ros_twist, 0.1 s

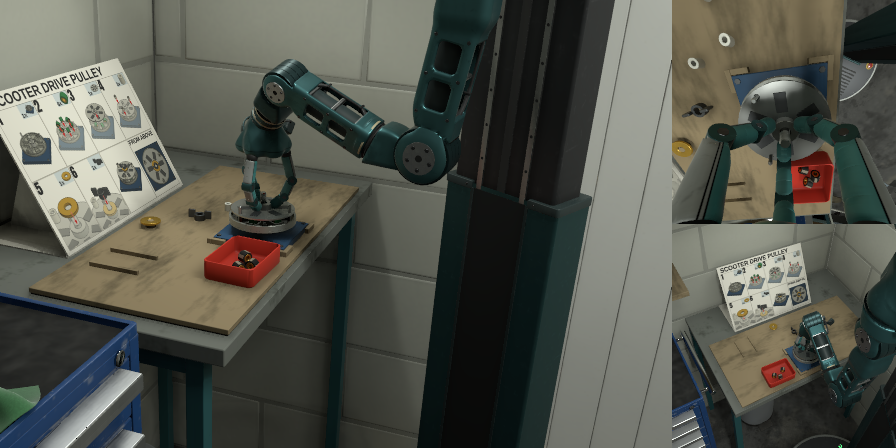R 180 -343 82, 0 0 -100, 15 99 0, 25, tips 0 -20 152, 19 11 152, -17 10 152. Base. Camera 1057 730 594, -66 -66 -37, -72 69 6

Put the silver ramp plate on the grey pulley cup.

twist: {linear: {x: 0.000, y: 0.000, z: 0.000}, angular: {x: 0.00, y: 0.00, z: 0.00}}
gripper: {position: 0.026}
thumb: {thumb_x: 0.000, thumb_y: -0.029, thumb_z: 0.006}
index: {index_x: 0.030, index_y: 0.015, index_z: 0.010}
middle: {middle_x: -0.030, middle_y: 0.010, middle_z: 0.010}
cmd_vel: {linear: {x: 0.000, y: 0.000}, angular: {z: 0.00}}
